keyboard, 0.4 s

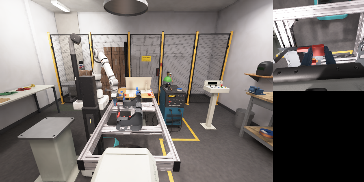R -221 473 1086, 0 100 0, 2 0 100, 31. Base. Camera 638, 0 30 96, 100 0 0

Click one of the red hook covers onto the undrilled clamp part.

> d1 f8 s1 x30
